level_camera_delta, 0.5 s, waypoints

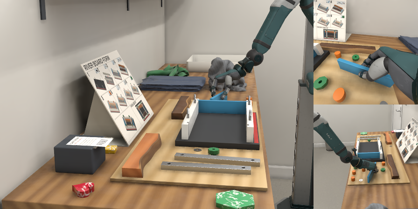R 264 410 1895, -27 81 -52, -89 0 46, 15, tips 15 31 124, 21 60 126, 4 62 125. Base. Camera 462, 0 23 97, 100 1 0

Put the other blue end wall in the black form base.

R500500500500500500485t500504500i500494500m500495500 B500500500
